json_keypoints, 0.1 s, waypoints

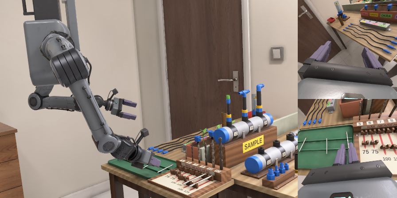R 374 -342 839, 67 50 -54, 60 -80 0, 12. L 375 181 957, 94 -1 -35, -19 -85 -49, 94. Base. Camera 143 -1583 1294, 18 97 -15, 98 -19 -7
{"right": {"points": [293.5, -402.8, 903.6, 364.5, -329.4, 838.6, 383.7, -355.1, 838.5]}, "left": {"points": [262.4, 182.2, 998.6, 364.0, 132.6, 928.8, 386.0, 229.2, 985.3]}, "base": [0.0, 0.0, 0.000]}

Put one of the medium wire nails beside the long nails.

{"right": {"points": [301.9, -397.4, 899.6, 372.9, -324.0, 834.6, 392.1, -349.7, 834.5]}, "left": {"points": [262.6, 182.1, 999.0, 364.1, 132.7, 929.0, 386.1, 229.1, 985.9]}, "base": [0.4, 0.0, 0.000]}
